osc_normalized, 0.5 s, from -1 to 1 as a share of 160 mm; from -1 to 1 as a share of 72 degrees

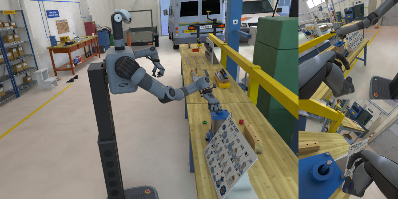R 630 -107 252, 1 -6 -100, 16 -99 7, 10, tips 17 28 107, 26 65 109, 6 44 74, -13 40 66. L 331 380 393, -33 -28 -90, -64 77 0, 10, tips 18 -28 108, 26 -65 109, 6 -44 74, -13 -40 67. Base. Camera 46 -1383 933, 11 92 -38, 99 -14 -7

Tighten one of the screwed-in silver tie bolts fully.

[-0.002, 0.001, 0.127, 0.000, 0.000, 0.000, 0.79, 0.010, 0.001, -0.001, 0.000, 0.000, 0.000, 0.000, 0.000, 0.000, 0.000, 0.000, 0.000, 0.000, 0.000, 0.000, 0.000, 0.000, 0.000, 0.79, 0.000, 0.000, 0.000, 0.000, 0.000, 0.000, 0.000, 0.000, 0.000, 0.000, 0.000, 0.000, 0.000, 0.000, 0.000]
